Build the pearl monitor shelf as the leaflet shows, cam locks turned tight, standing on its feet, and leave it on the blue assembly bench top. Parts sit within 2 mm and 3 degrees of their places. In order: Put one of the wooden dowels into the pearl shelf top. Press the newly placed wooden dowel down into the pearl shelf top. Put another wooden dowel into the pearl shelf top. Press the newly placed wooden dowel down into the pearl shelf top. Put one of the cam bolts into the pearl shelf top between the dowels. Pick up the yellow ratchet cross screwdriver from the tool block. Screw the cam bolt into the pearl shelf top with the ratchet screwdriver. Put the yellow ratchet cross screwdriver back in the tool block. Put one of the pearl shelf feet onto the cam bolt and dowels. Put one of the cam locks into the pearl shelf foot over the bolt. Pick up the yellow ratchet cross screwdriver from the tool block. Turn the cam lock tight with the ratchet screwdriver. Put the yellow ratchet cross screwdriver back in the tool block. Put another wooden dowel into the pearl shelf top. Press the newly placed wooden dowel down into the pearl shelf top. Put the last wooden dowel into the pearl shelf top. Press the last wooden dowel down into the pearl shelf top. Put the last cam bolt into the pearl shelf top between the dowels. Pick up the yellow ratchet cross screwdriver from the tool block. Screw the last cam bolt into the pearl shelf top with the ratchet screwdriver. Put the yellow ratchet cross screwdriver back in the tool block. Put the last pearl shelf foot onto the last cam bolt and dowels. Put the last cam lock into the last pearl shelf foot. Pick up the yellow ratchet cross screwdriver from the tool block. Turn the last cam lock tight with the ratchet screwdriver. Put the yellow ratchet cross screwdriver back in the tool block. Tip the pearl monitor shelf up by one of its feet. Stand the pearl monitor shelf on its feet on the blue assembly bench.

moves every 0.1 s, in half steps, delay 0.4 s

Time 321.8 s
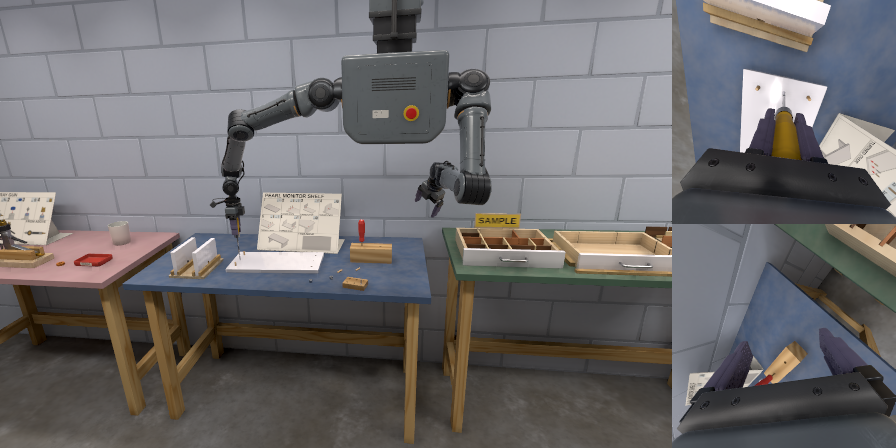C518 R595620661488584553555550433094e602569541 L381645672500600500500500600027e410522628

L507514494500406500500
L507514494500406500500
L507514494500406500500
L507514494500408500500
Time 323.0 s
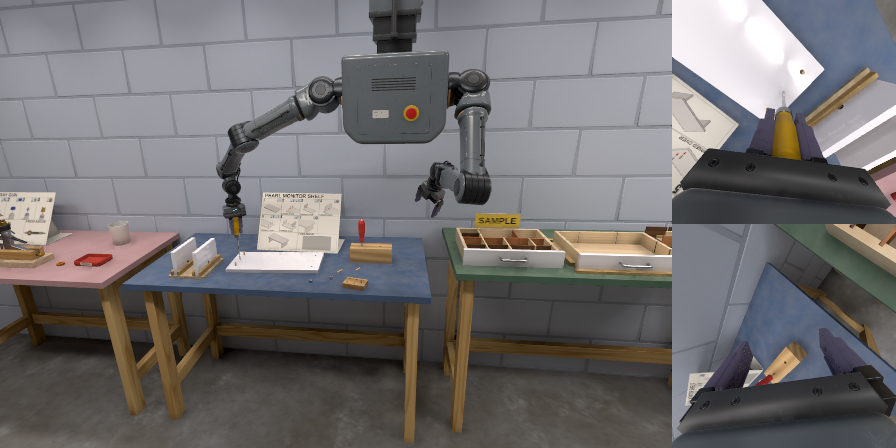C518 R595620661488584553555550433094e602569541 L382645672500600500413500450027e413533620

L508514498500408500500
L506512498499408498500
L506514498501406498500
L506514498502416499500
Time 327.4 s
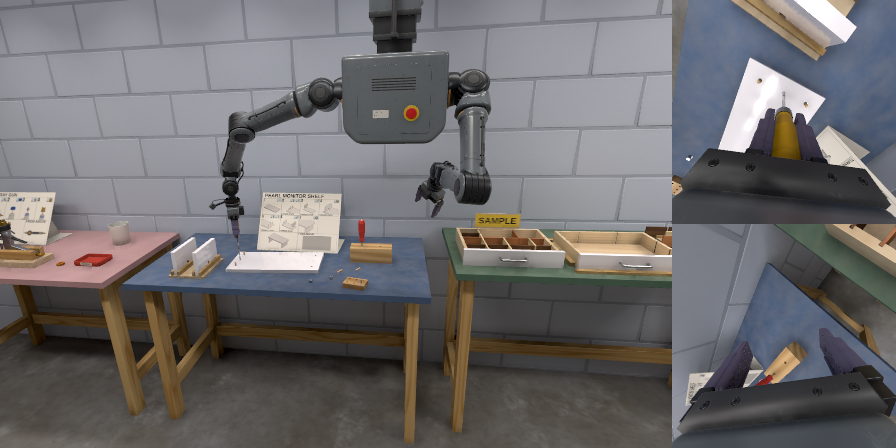C518 R595620661488584553555550433094e602569541 L381645672501600500472500596027e411524628

L502512493500406500500
L507514494499408502500
L507514494499408502500
L505512494500406500500
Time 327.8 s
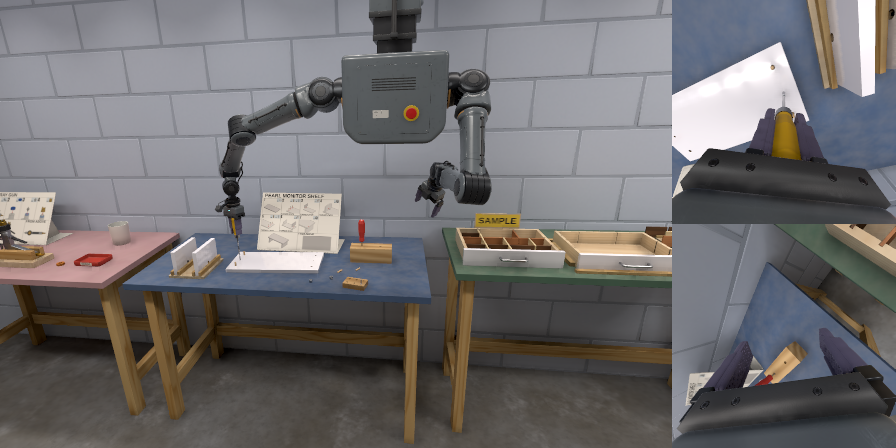C518 R595620661488584553555550433094e602569541 L381645672500600500417500556027e411527625

L505512494500406500500
L507514494500406500500
L507514496500408500500
L505514496499408498500
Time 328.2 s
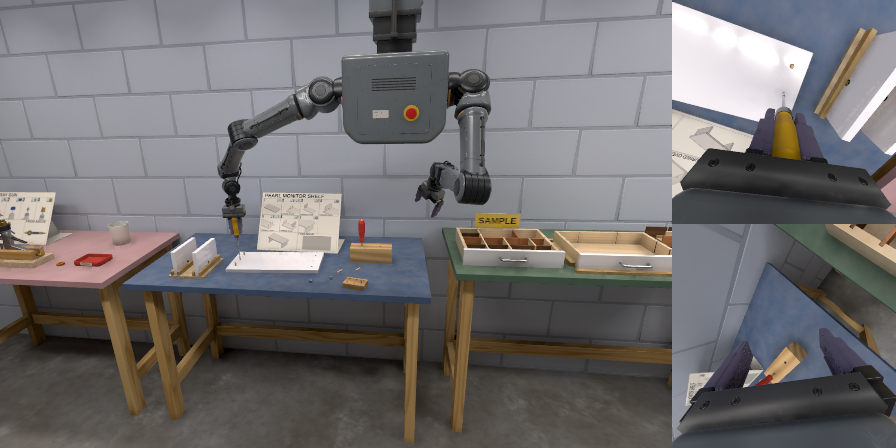C518 R595620661488584553555550433094e602569541 L382645672500600500400500490027e412530622

L505514496499406498500
L507514496500406500500
L508514498500406500500
L507514496502408499500
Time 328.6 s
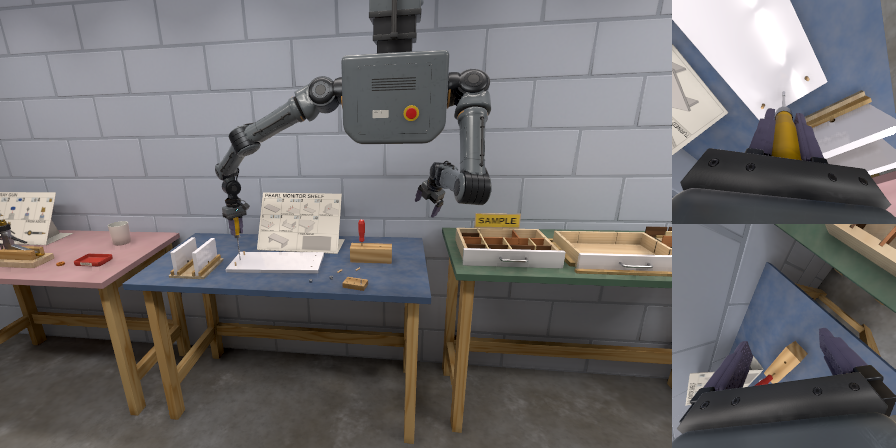C518 R595620661488584553555550433094e602569541 L382645672500600500430500429027e414535619

L505514496502408499500
L503514497501408498500
L504514499499436498500
L508514498500474500500
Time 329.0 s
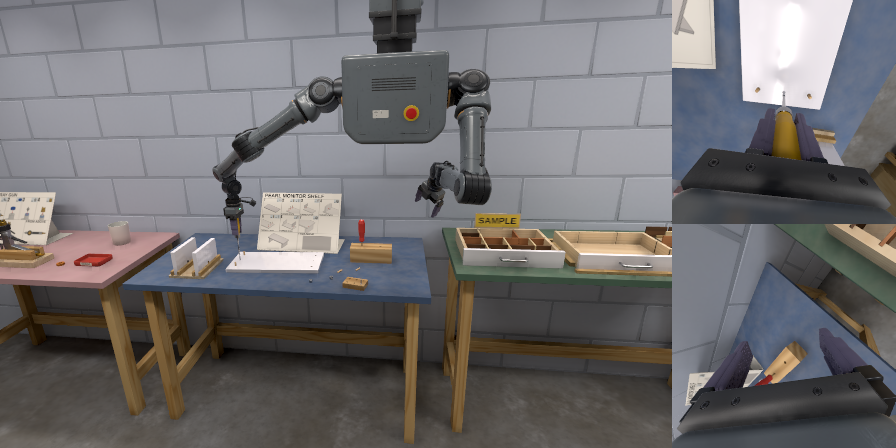C518 R595620661488584553555550433094e602569541 L382645672500600500493500400027e417541618

hold
hold
L505514496501500498500
L505512496501530498500
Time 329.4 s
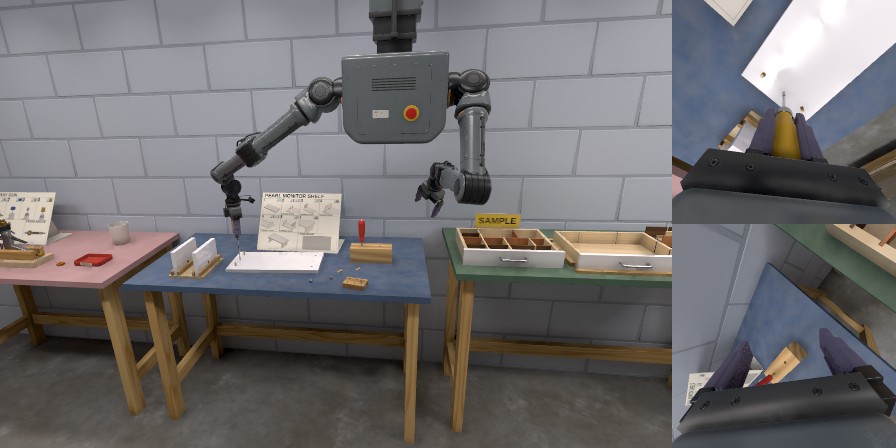C518 R595620661488584553555550433094e602569541 L382645672500600499544500410027e420546617

L507514496500568500500
L507514496500586500500
L507514494499590498500
L507516494499592498500
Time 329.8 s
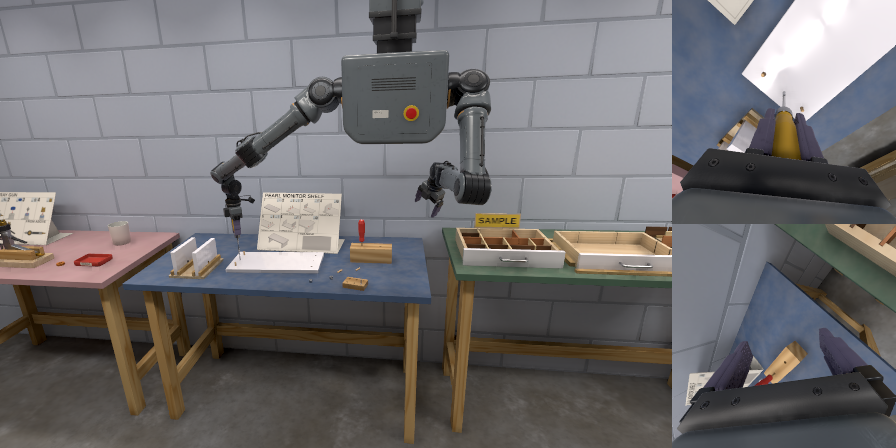C518 R595620661488584553555550433094e602569541 L382645672500600500541500409027e420546617

L506516492500594500500
L506516492500596500500
L505516490500594500500
L506516492498592501500
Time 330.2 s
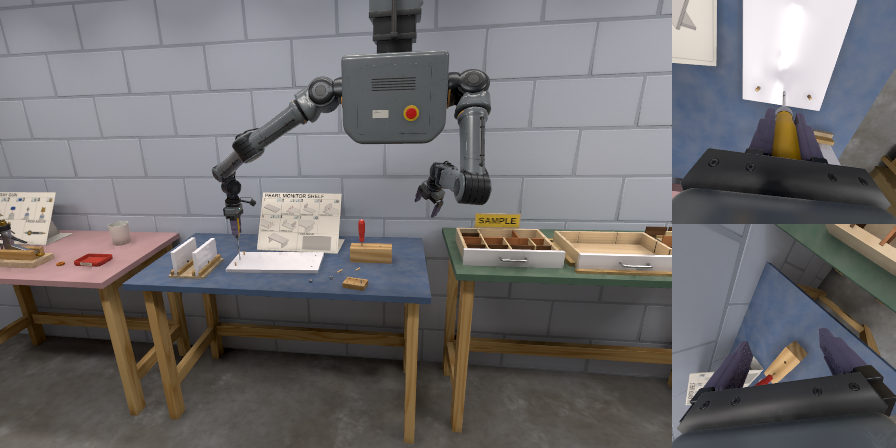C518 R595620661488584553555550433094e602569541 L382645672500600500479500402027e418542618

L504516493498592501500
L503516491498594501500
L502514493498594501500
L503514491499592502500
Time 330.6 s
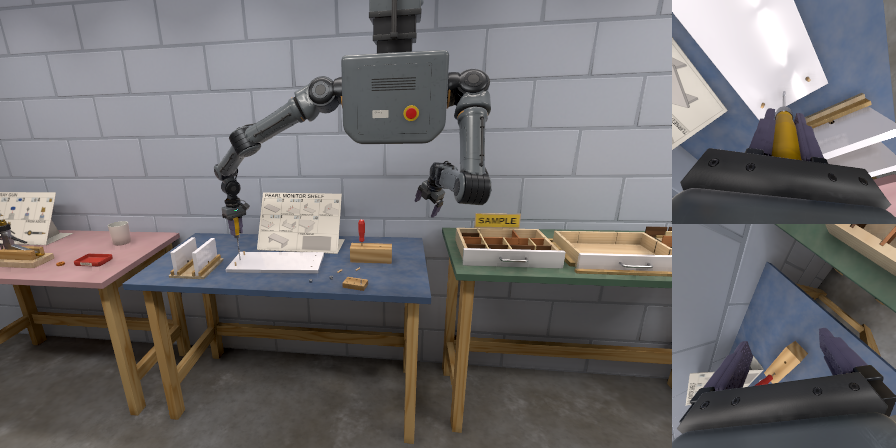C518 R595620661488584553555550433094e602569541 L382646672500600501421501439027e415537619

L502514493499592502500
L502514491499594502500
L500514494499594502500
L500514494499594502500
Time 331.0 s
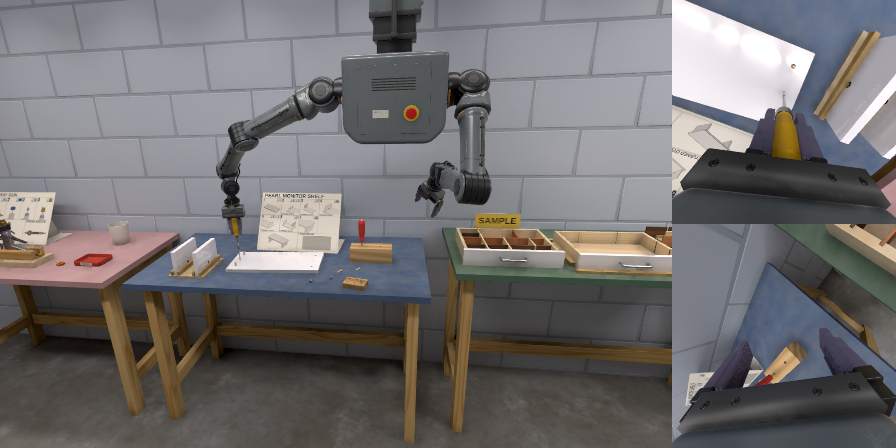C518 R595620661488584553555550433094e602569541 L381646672501600500400501504027e413532622

L500514494499592504500
L501514496499592504500
L501514496499594504500
L501514498499594504500
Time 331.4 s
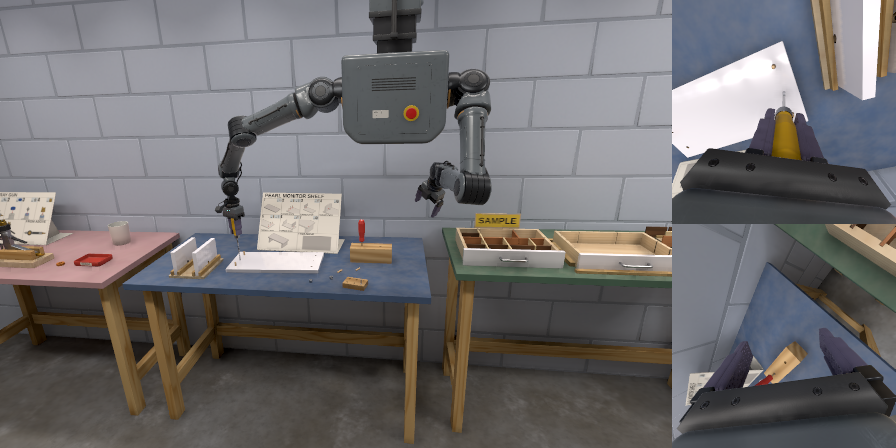C518 R595620661488584553555550433094e602569541 L381646672502600501426501567027e412528624

L501514498499592504500
L501514498499592504500
L501514498501594504500
L499514498501578502500
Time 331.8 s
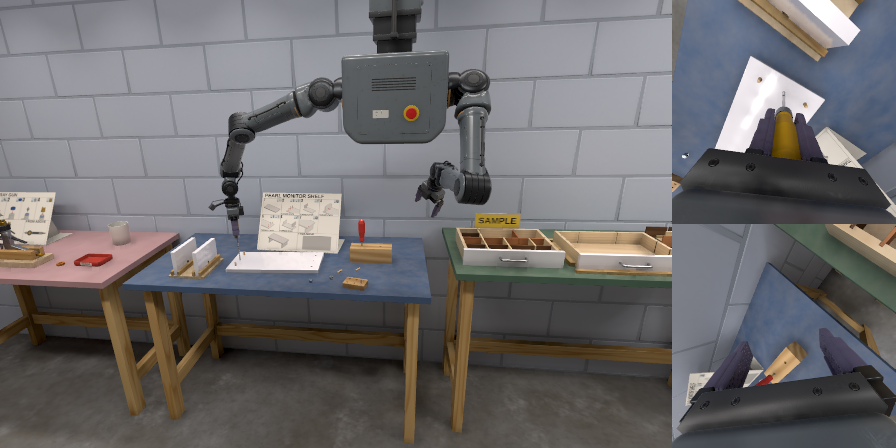C518 R595620661488584553555550433094e602569541 L381646672501600500486500599027e411525627

L499514498499510502500
L501514496499442504500
L500514494501414504500
L502514493501410504500
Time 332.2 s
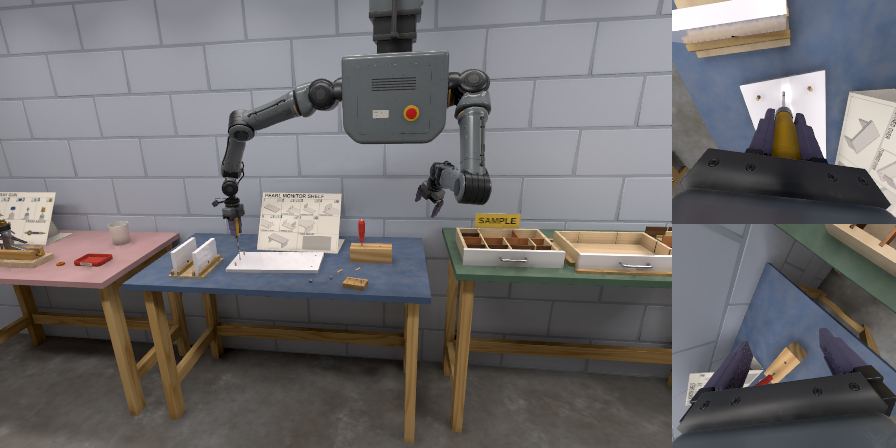C518 R595620661488584553555550433094e602569541 L381646672501600500551499586027e411522629

L500514494499408502500
L502514493499406502500
L502514493499406502500
L502514493499408502500
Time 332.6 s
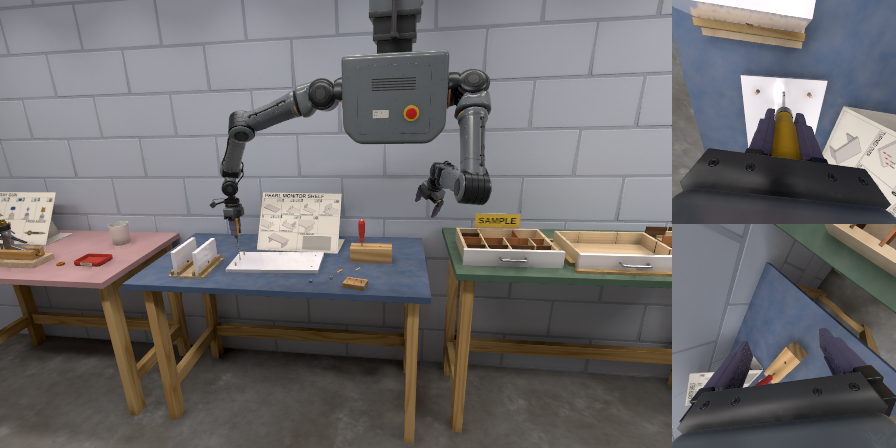C518 R595620661488584553555550433094e602569541 L381646672501600500514500599027e411523628

L504512493499408502500
L504514493499406502500
L502514493498404501500
L504514493498406501500
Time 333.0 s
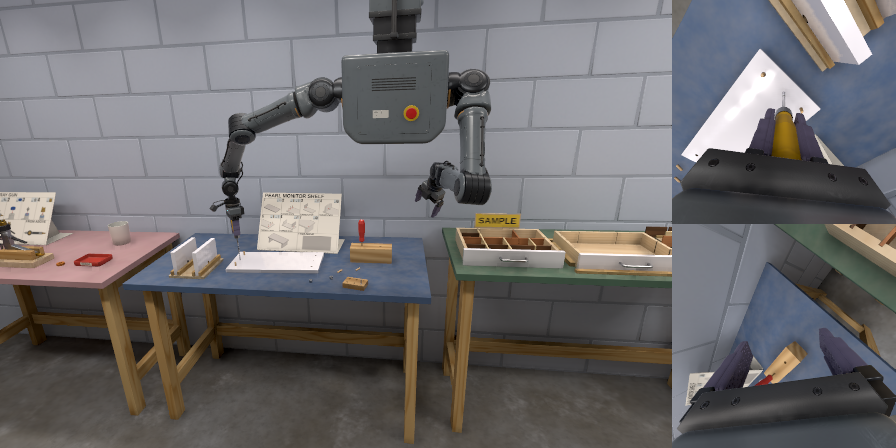C518 R595620661488584553555550433094e602569541 L381646672501600500447500585027e411525626

L506514492499408502500
L507512494499408502500
L506512492500406500500
L507514494500406500500
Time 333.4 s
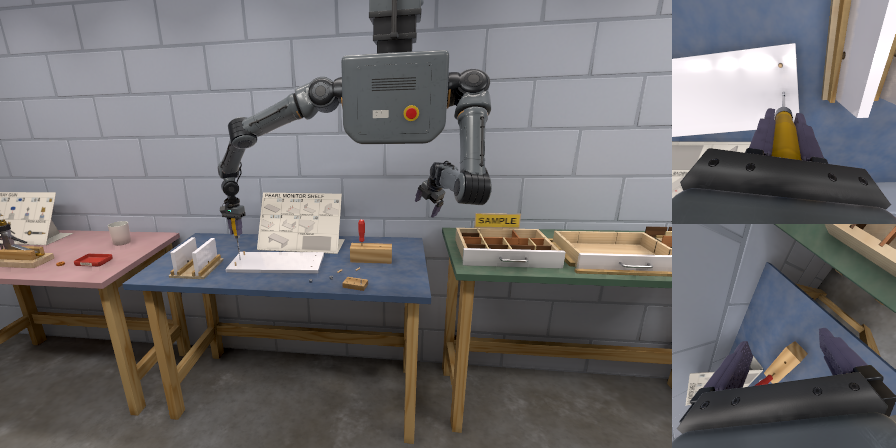C518 R595620661488584553555550433094e602569541 L381646672501600500405501531027e412529624

L507514494500408500500
L505512496498408499500
L505514496499406498500
L507514496500406500500
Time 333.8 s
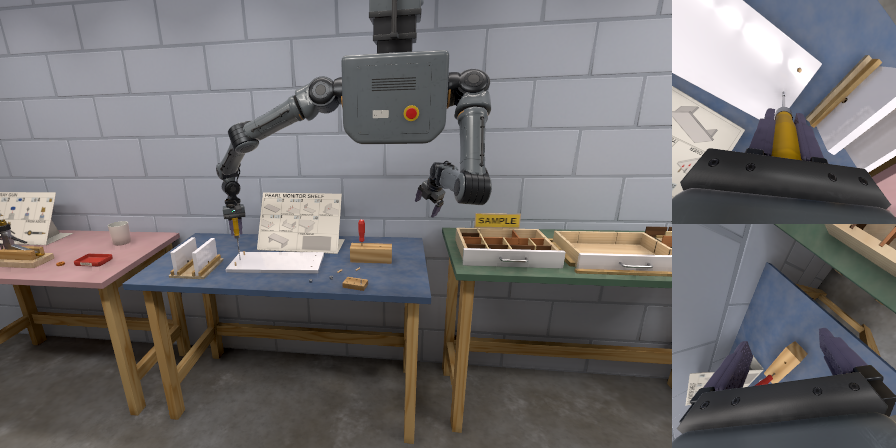C518 R595620661488584553555550433094e602569541 L382646672500600501407500463027e413533620

L507514496500408500500
L506514498499408498500
L504514499499406498500
L505514496502406499500
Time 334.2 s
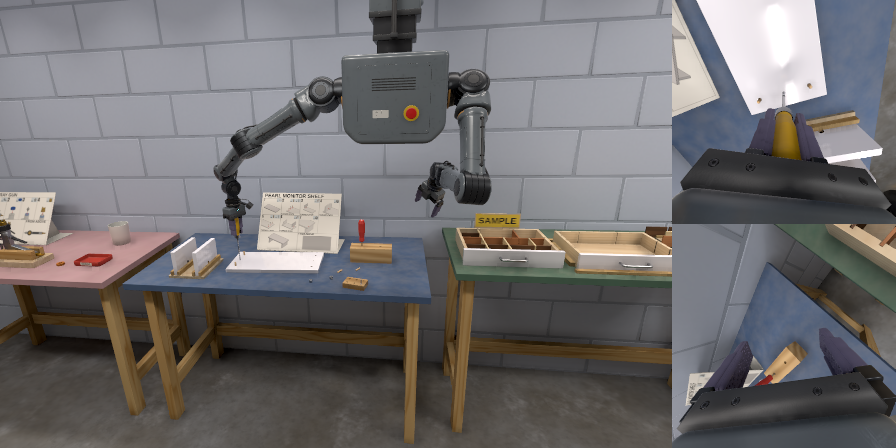C518 R595619661488584553555550433094e602569541 L382646672500600500453500412027e416538619

L505514496502442499500
L507514494502514499500
L507514496500550500500
L507514496500534500500
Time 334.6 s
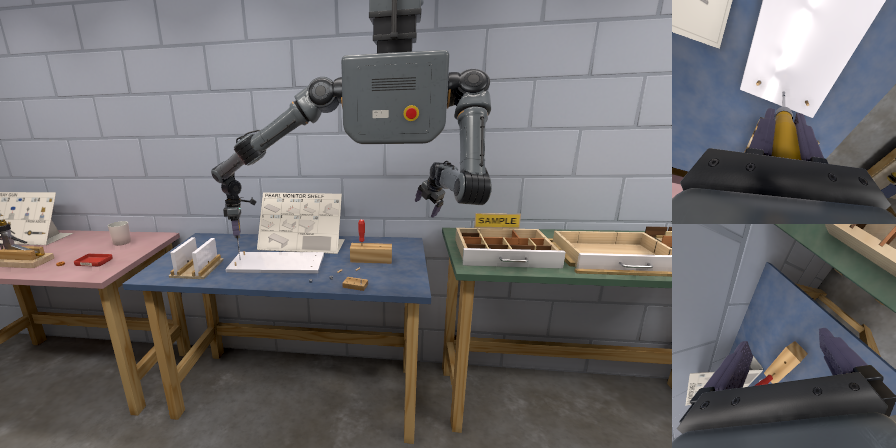C518 R595620661488584553555550433094e602569541 L382646672500600500520500402027e419544618

hold
hold
L505514496499504498500
L505514496499526498500
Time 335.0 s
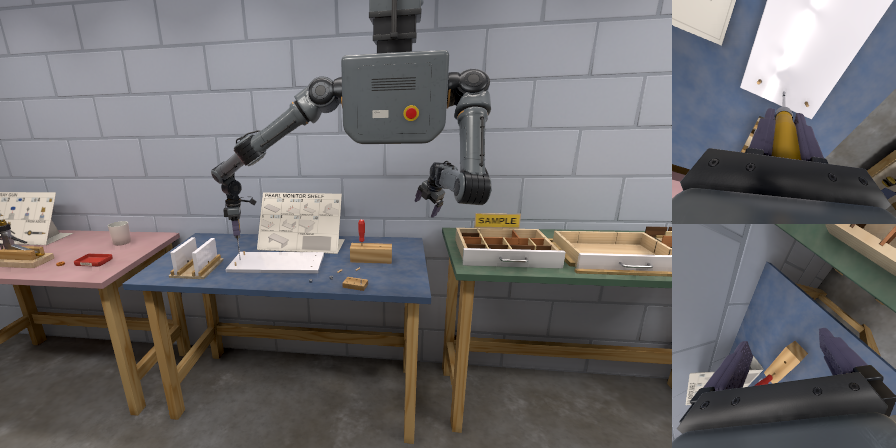C518 R595620661488584553555550433094e602569541 L382646672500600500513500401027e419544617

L507514494500554500500
L507516494500568500500
L507516494500568500500
L507514494500552500500
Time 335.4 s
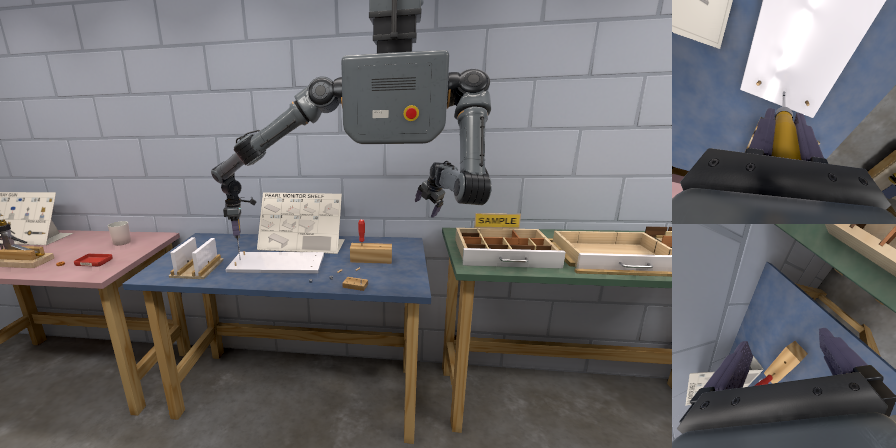C518 R595620661488584553555550433094e602569541 L382646672500600500509500400027e419544617

L507514494500536500500
L504502499500500500500
hold
hold
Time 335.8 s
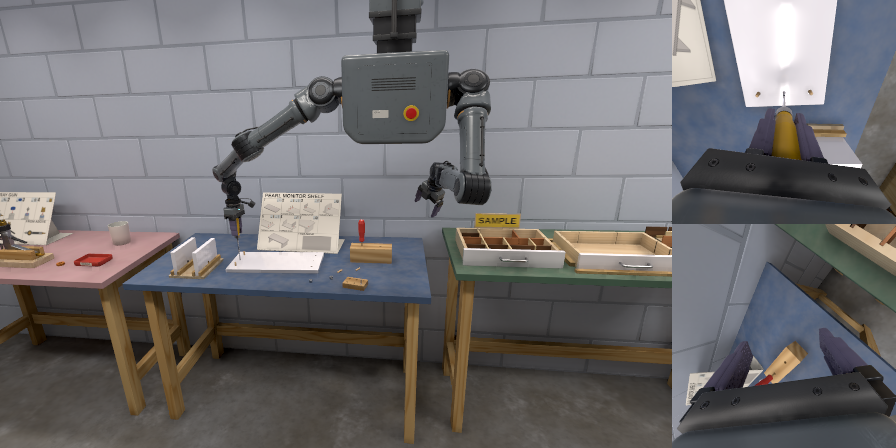C518 R595620661488584553555550433094e602569541 L382646672500600500464500407027e417541618

hold
hold
L504498499
L504480499
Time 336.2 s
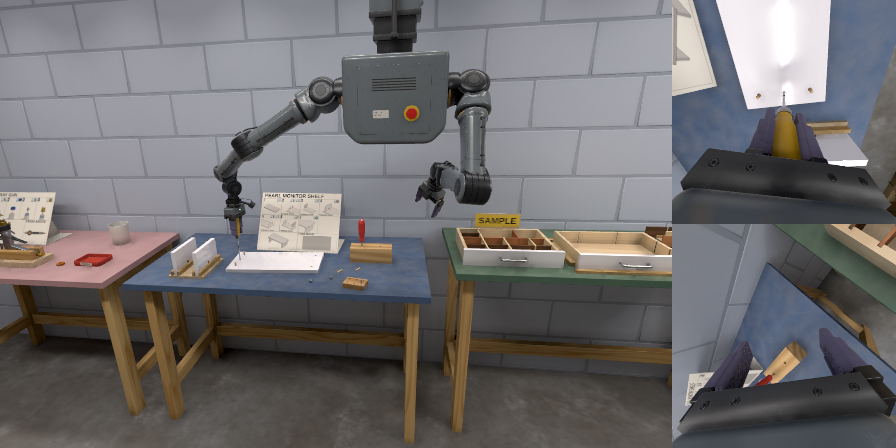C518 R595619661488584553555550433094e602569541 L382646672499600501461500408027e416540617

L510464499502500499500
L535468506508498506500e500500437
L563478508517496516500e515520404
L588488507521494521500
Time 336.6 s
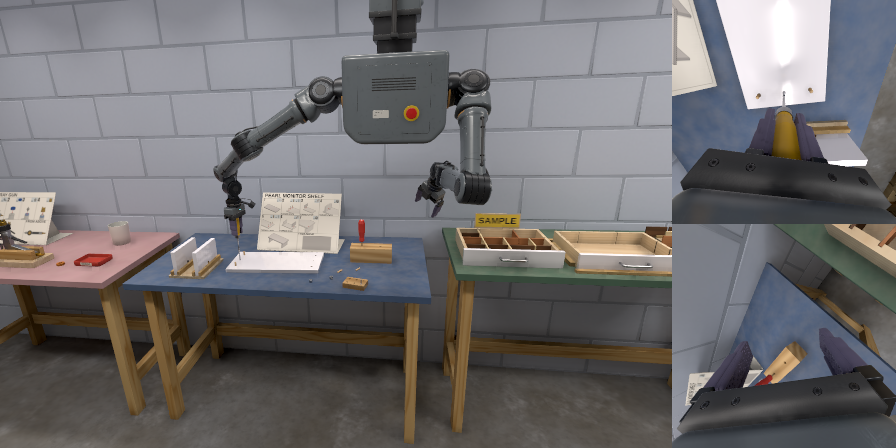C518 R595619661488584553555550433094e602569541 L382645672499600501461500408027e416540617

L601492509523492522500
L610494513521492521500
L617498509516492520500
L617500509511492517500e528526469
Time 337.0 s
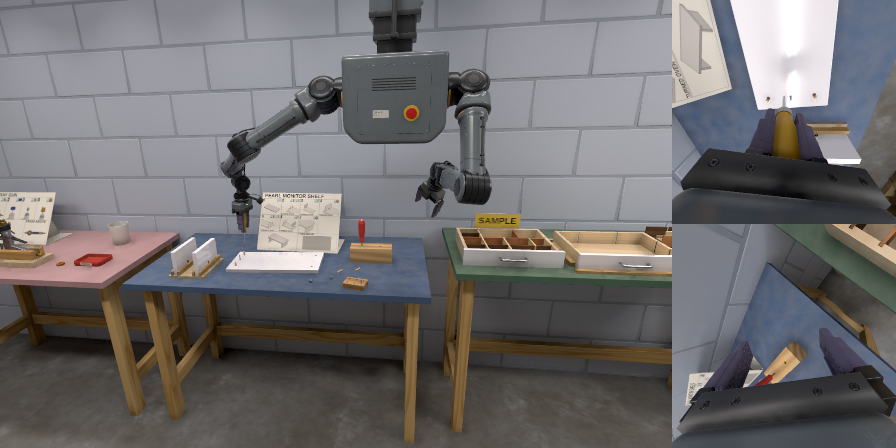C518 R595619661488584553555550433094e602569541 L392639673491599509462505408027e416540604

L614500505508494512500e524526489
L612498506502494508500e528538504
L618500504496492507500e543554517
L612500504491490505500
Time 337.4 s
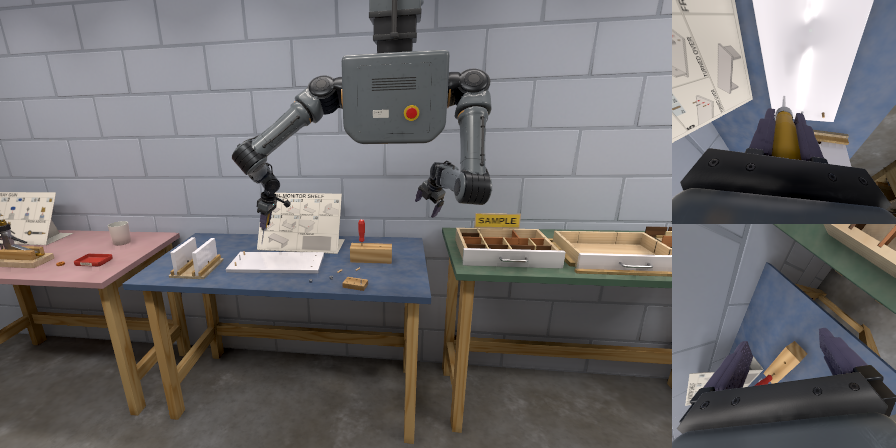C518 R595620661488584553555550433094e602569541 L417638674474594521467512406027e424546587

L603500503488492502500
L584500500490494501500
L556500500492496500500
L529500500494498500500
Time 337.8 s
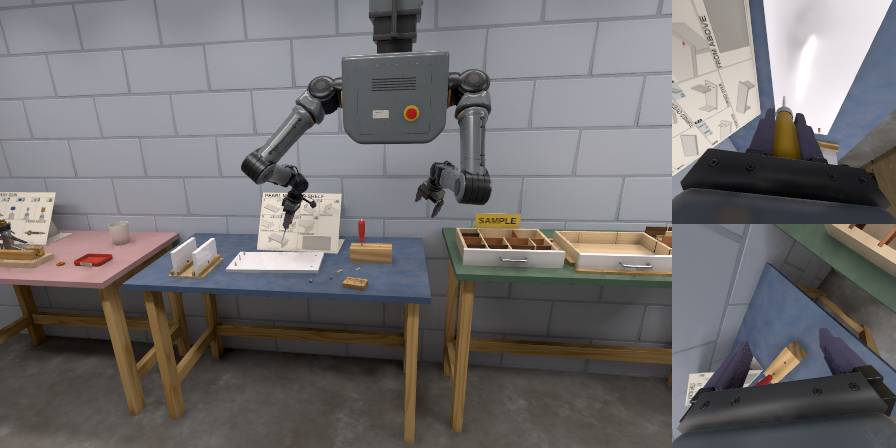C518 R595619661488584553555550433094e602569541 L443638675467592520471510405027e431555587

hold
hold
hold
hold
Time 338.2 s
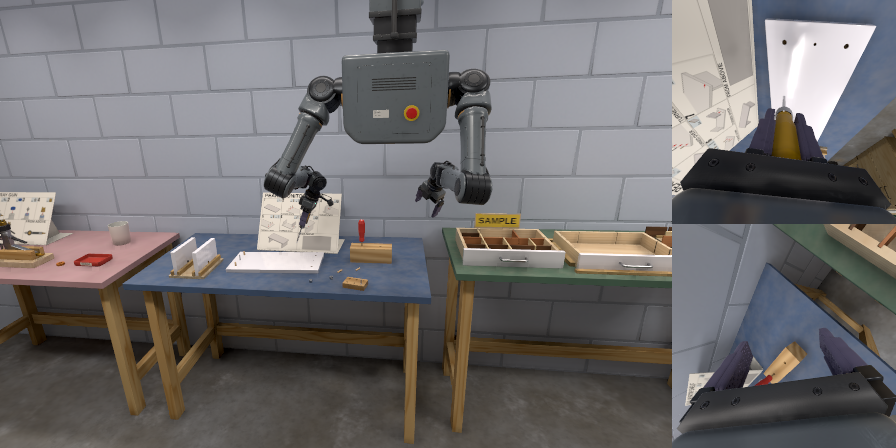C518 R595620661488584553555550433094e602569541 L459638675466593511476503403027e448569590

L500482500
L500462500
L501438502
L501420502501498502500
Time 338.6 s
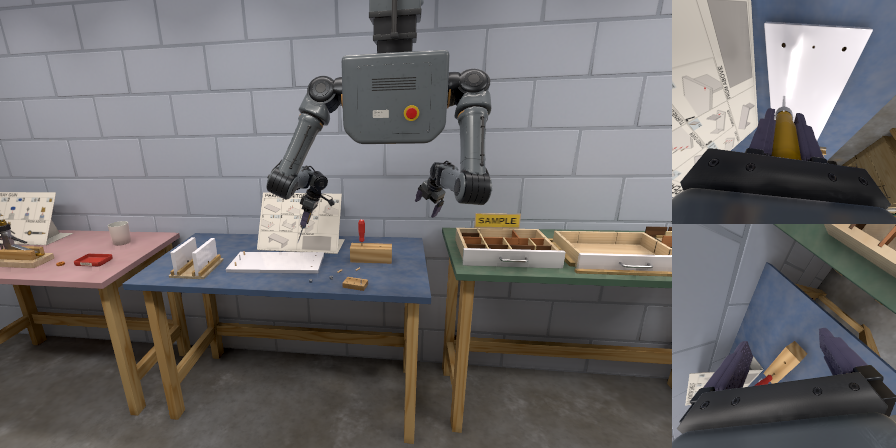C518 R595620661488584553555550433094e602569541 L459638675466593511476502403027e450570590

L501414502e616530497
L500418500e605522510
L499438498e575514513
L500458500
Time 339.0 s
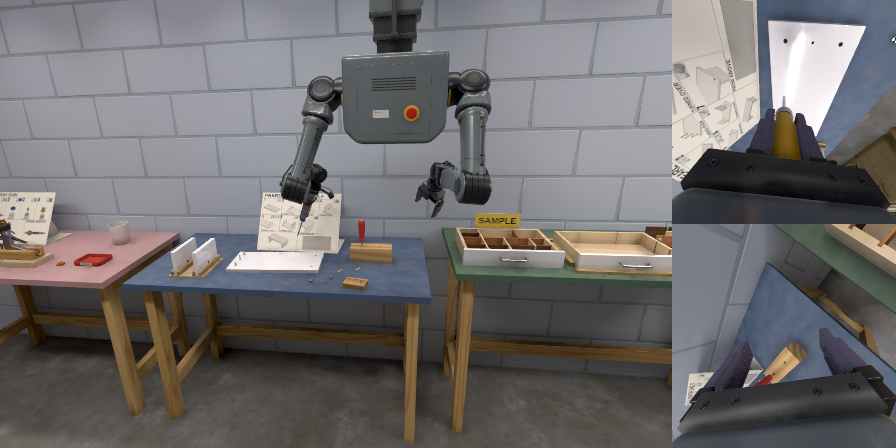C518 R595620661488584553555550433094e602569541 L459627675466593511476503403027e462574586

L498478501
hold
hold
hold
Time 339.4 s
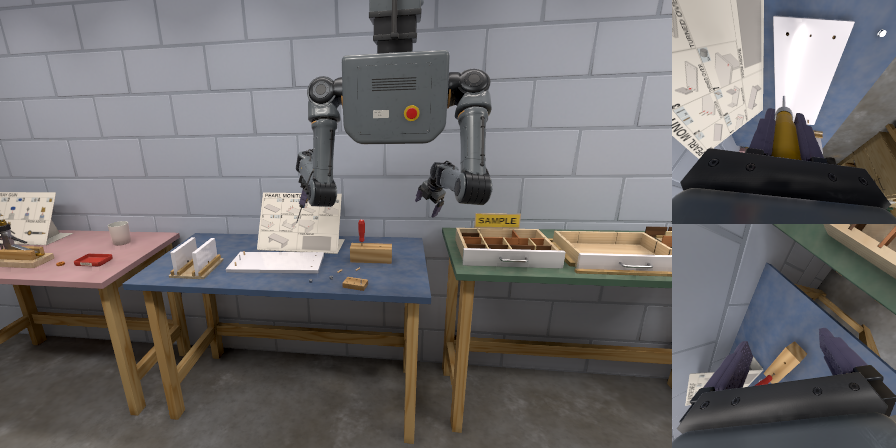C518 R595620661488584553555550433094e602569541 L459612675466593511476503403027e485579586

L519496509505504494500
L541490519509510487500
L569484534513514481500
L588478545516518476500e560498511
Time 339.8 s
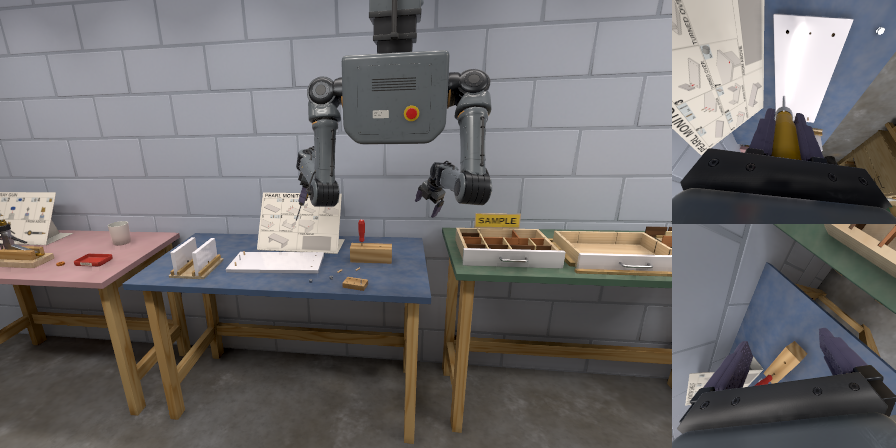C518 R595620661488584553555550433094e602569541 L459610675465593511476502403027e487580587

L603474551520522477500e548496507
L608474553523522479500e521498500
L610472553522522483500e496500501
L608472553523522485500e478504511
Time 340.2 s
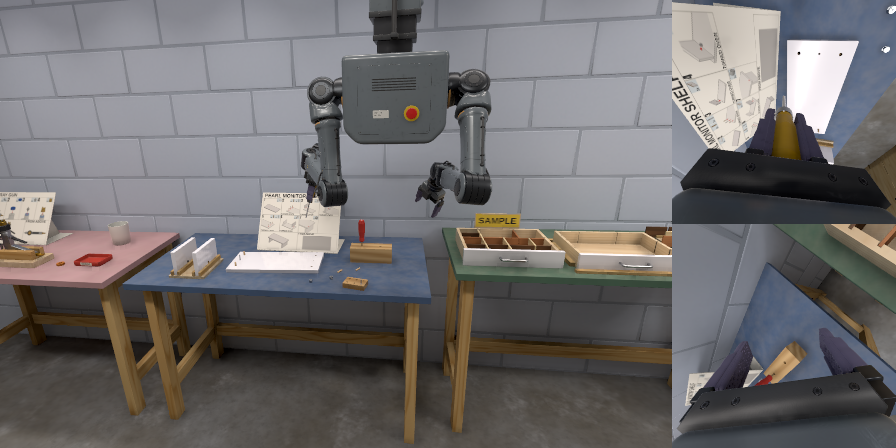C518 R595620661488584553555550433094e602569541 L471608680477595520469513406027e494580588

L606472554524522489500e447510524
L605472552523520493500
L598472548522518496500
L588476543518516499500
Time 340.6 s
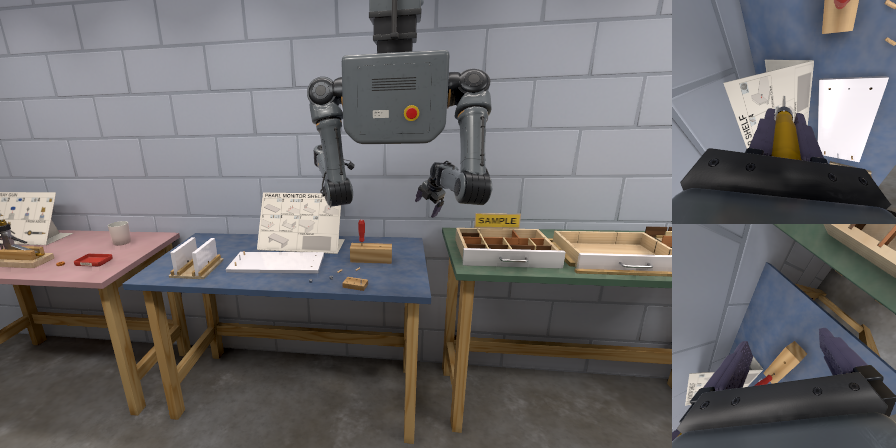C518 R595619661488584553555550433094e602569541 L494602692496592538457533416027e499580590

L568484532513512500500
L544492520508506500500
L519496509504504499500
hold
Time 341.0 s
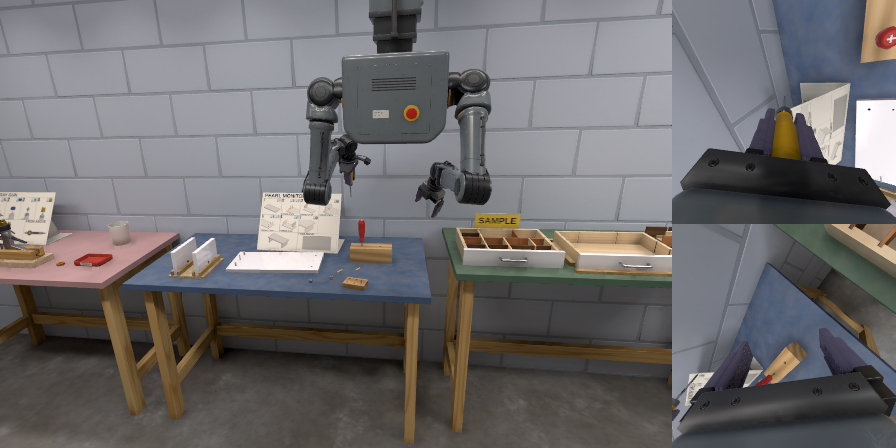C518 R595620661488584553555550433094e602569541 L517595703506585553448548429027e480582600

hold
L500500500
L501496502
L500480500
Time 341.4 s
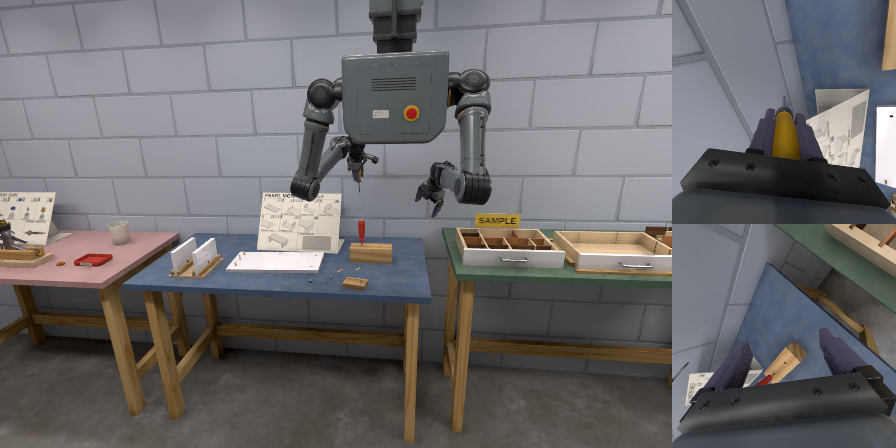C518 R595620661488584553555550433094e602569541 L525593707509582557444551435027e468580614

L500460500
L502434499
L500416500501502502500
L510432497497516511500e614496505
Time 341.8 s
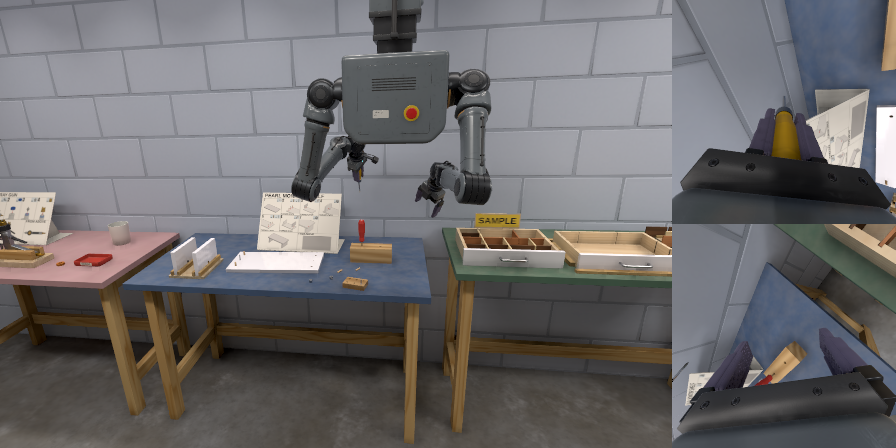C518 R595620661488584553555550433094e602569541 L525593707508582557444551435027e469580614

L519464492496534522500e585492512
L526504490495546526500e551494503
L530534489492554529500e513498496
L528550483492558529500e493500492
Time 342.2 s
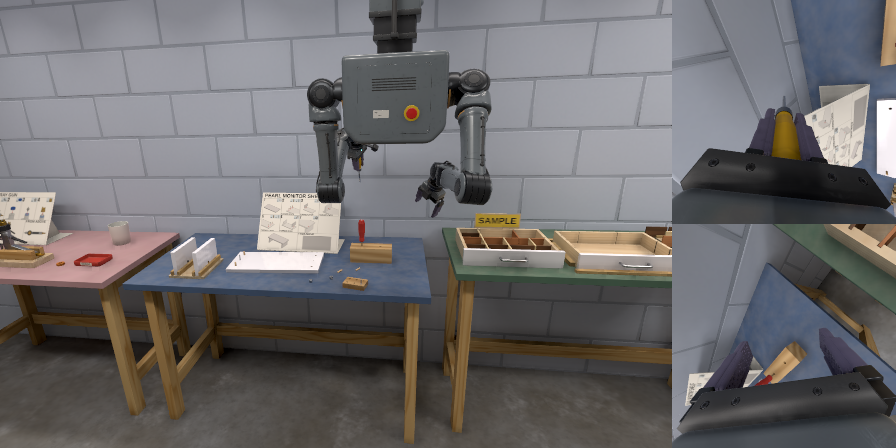C518 R595620661488584553555550433094e602569541 L525578706509582556442550436027e492583609

L527552479494558529500
L529552477493560527500
L529550479491560526500e503498489
L526552475491560526500e498500488
